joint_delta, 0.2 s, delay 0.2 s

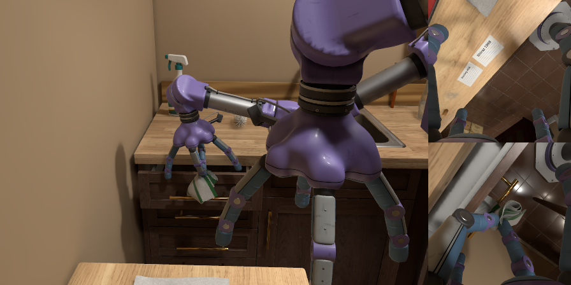R joints 51 -2 51 58 -150 -30, 696 -254 900, -19 -5 -98, -3 100 -4, 0, tips 0 -14 177, 115 0 177, 3 6 180, -116 0 177. L joints -5 133 120 -75 77 -87, 444 405 1149, 0 0 -100, 0 -100 0, 195, tips 0 110 179, 110 0 179, 0 -110 179, -110 0 179. Camera 510 821 1456, 13 -91 -39, -99 -14 0

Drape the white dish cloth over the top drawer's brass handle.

R503498491480505480501t500525483i501500500m498458466r500500500 L500499500499501500500
